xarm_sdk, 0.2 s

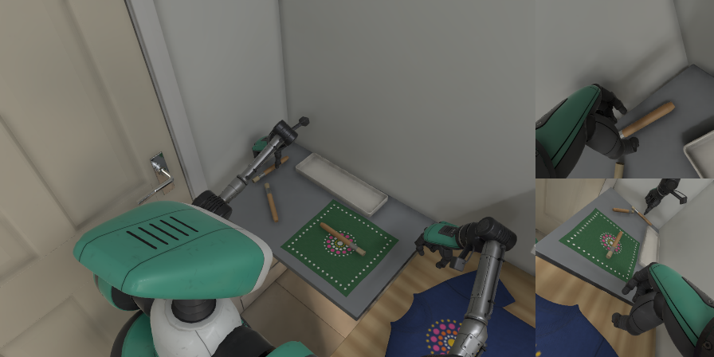R 612 -192 114, 0 3 -100, 7 100 3, 21, tips 15 22 125, 15 72 125, 6 44 74, -10 40 66, -21 39 59. L 650 427 51, -1 0 -100, -6 -100 0, 28, tips 15 -17 124, 15 -77 125, 6 -43 74, -10 -41 66, -22 -39 60. Base. Camera -55 -398 1090, 44 54 -72, 70 -71 -10
right.set_servo_cartesian([611.7, -192.4, 113.9, 178.4, -0.2, 175.8])
right.set_gripper_position(188)
right.move_thumb(14.6, 21.5, 124.6)
right.move_index(15.2, 72.0, 125.0)
right.move_middle(6.3, 43.6, 74.4)
right.move_ring(-9.8, 39.9, 66.1)
right.move_little(-21.5, 39.1, 59.4)
left.set_servo_cartesian([650.2, 426.6, 51.3, -180.0, 0.4, -3.3])
left.set_gripper_position(248)
left.move_thumb(15.1, -16.9, 124.2)
left.move_index(15.1, -76.5, 125.4)
left.move_middle(6.3, -43.3, 74.2)
left.move_ring(-10.2, -40.6, 66.3)
left.move_little(-21.7, -39.2, 60.0)
base.move(0.0, 0.0, 0.0)

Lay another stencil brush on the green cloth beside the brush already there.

right.set_servo_cartesian([611.4, -192.4, 114.0, 178.4, -0.2, 175.8])
right.set_gripper_position(190)
right.move_thumb(14.7, 21.4, 124.6)
right.move_index(15.1, 72.2, 125.0)
right.move_middle(6.2, 43.6, 74.5)
right.move_ring(-9.9, 40.1, 66.6)
right.move_little(-21.3, 39.1, 59.4)
left.set_servo_cartesian([651.5, 434.3, 47.6, -179.8, 0.4, -3.1])
left.set_gripper_position(251)
left.move_thumb(15.2, -17.1, 124.0)
left.move_index(14.8, -77.0, 125.3)
left.move_middle(6.3, -43.3, 74.3)
left.move_ring(-10.2, -40.6, 66.4)
left.move_little(-21.5, -39.2, 60.1)
base.move(-0.1, -0.1, 0.0)
